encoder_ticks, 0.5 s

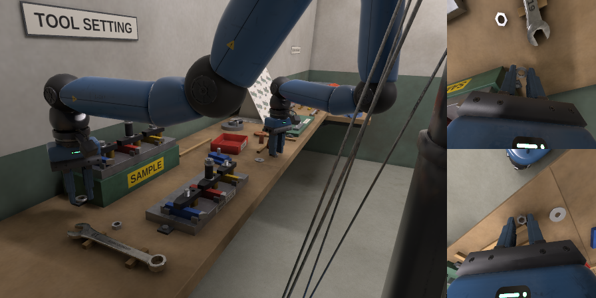R joints 28 -15 107 0 -93 -2, 312 -340 25, 0 0 -100, 44 90 0, 26. L joints 5 24 66 0 -90 -35, 582 261 57, 1 0 -100, 51 86 1, 24. Torso joints 826. Base. Camera 49 645 375, 41 -85 -33, -90 -44 3
2372,1881,3271,2050,990,2021,26,2106,2326,2799,2046,1024,1644,24,826,0,0,2048

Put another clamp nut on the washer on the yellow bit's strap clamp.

2370,1884,3243,2049,1015,2016,13,2029,2109,3205,2051,833,1722,18,826,0,0,2048
